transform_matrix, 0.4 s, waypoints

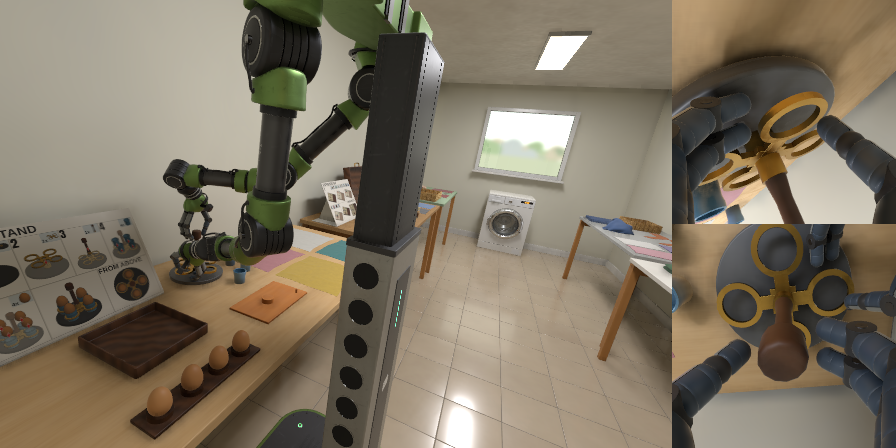R 600 -15 985, 0 0 -100, -1 100 0, 45, tips 0 -32 145, 12 30 146, -12 30 146. L 572 51 871, 59 -25 -77, 78 42 46, 45, tips 0 32 146, 12 -31 147, -12 -30 147. Base. Camera -336 763 1381, 42 -87 -26, -88 -46 11
right matrix: -1.000 -0.013 0.001 0.600 -0.013 1.000 -0.004 -0.015 -0.001 -0.004 -1.000 0.985; gripper: 0.045; thumb: 0.000 -0.032 0.145; index: 0.012 0.030 0.146; middle: -0.012 0.030 0.146
left matrix: -0.206 0.780 0.591 0.572 0.872 0.420 -0.250 0.051 -0.443 0.464 -0.767 0.871; gripper: 0.045; thumb: 0.000 0.032 0.146; index: 0.012 -0.031 0.147; middle: -0.012 -0.030 0.147
base: 0.000 0.000 0.000

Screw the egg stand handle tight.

right matrix: -0.745 -0.667 0.003 0.600 -0.667 0.745 0.003 -0.016 -0.004 0.000 -1.000 0.985
left matrix: -0.206 0.779 0.593 0.570 0.875 0.418 -0.245 0.052 -0.439 0.468 -0.767 0.863; gripper: 0.057; index: 0.012 -0.053 0.148
